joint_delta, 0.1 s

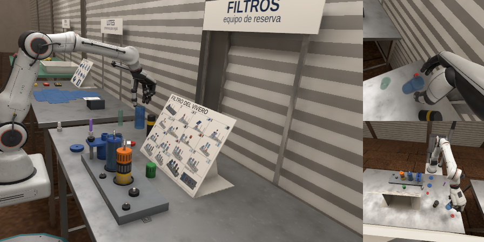R joints -10 13 86 3 54 -43, 689 174 155, 1 0 -100, 86 51 0, 75, tips 21 18 176, 34 114 178, 9 115 178, -14 57 94, -30 56 85. Torso joints 378. Base. Camera 83 -1154 507, 53 79 -29, 84 -53 9

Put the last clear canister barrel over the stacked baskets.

R500504518513481497500t500500500i500499500m500500500r500500500l500500500 B500500500
